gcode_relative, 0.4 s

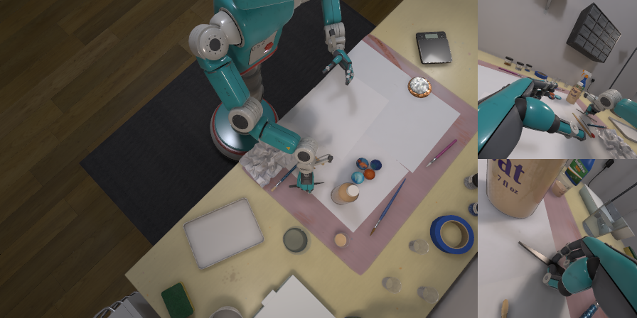R 479 -101 2, 11 13 -98, 77 -63 0, 1, tips 11 21 72, 12 35 73, 5 29 43, -6 27 39, -14 27 35. L 265 154 125, 36 -93 -6, -92 -35 -18, 63, tips 10 8 81, 14 -69 82, 3 -70 83, -8 -70 80, -19 -69 68. Camera 472 -357 970, -20 13 -97, 60 80 -2

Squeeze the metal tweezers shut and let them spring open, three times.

T1 G91 G1 X-0.1 Y0.0 Z5.7 A0.0 B0.0 C0.0 S0.0
